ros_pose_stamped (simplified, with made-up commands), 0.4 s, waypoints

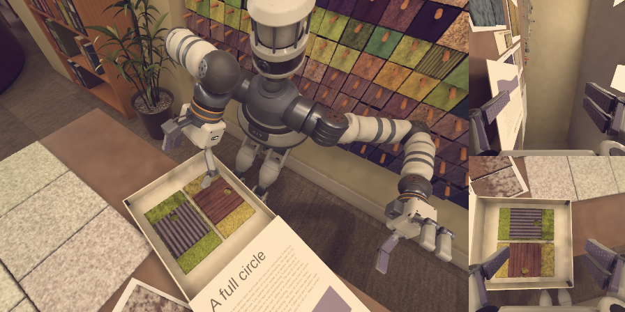R 460 0 188, 36 -13 -93, -21 -98 5, 120. L 365 471 177, 99 -3 12, -12 5 99, 120. Camera 637 226 609, -52 -30 -80, -58 81 7
right_pose: {position: {x: 0.4595, y: -0.0001, z: 0.1881}, orientation: {x: 0.976, y: -0.099, z: 0.186, w: 0.046}}
right_gripper: {position: 0.1195}
left_pose: {position: {x: 0.3654, y: 0.4715, z: 0.1773}, orientation: {x: 0.463, y: 0.473, z: 0.508, w: 0.551}}
left_gripper: {position: 0.1200}

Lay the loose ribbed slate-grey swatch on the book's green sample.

finished: true
